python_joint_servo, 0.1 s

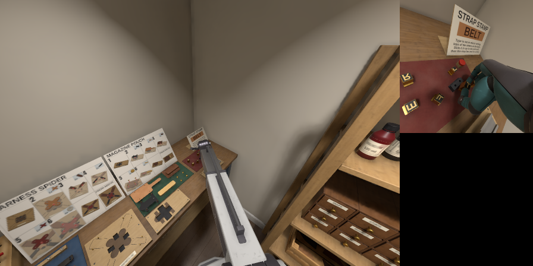R joints 8 83 175 -12 -48 21, 800 -123 854, 0 0 -100, 92 -40 0, 0, tips 18 34 105, 19 60 104, 7 32 70, -8 28 65, -17 31 57. Torso joints 630. Base. Camera 39 144 1628, 79 -25 -56, -30 -95 0
arm.servo_j([0.142, 1.455, 0.175, -0.218, -0.844, 0.364])
arm.gripper.move(0.000)
arm.move_thumb(0.018, 0.034, 0.105)
arm.move_index(0.019, 0.060, 0.104)
arm.move_middle(0.007, 0.032, 0.070)
arm.move_ring(-0.008, 0.028, 0.065)
arm.move_little(-0.017, 0.031, 0.057)
torso.move(0.630)
base.move(0.000, 0.000, 0.000)

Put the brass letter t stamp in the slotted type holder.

arm.servo_j([0.264, 1.453, 0.162, 0.134, -0.822, -0.220])
arm.move_thumb(0.018, 0.040, 0.101)
arm.move_index(0.021, 0.051, 0.100)
arm.move_middle(0.007, 0.032, 0.071)
arm.move_ring(-0.008, 0.028, 0.064)
arm.move_little(-0.017, 0.031, 0.058)
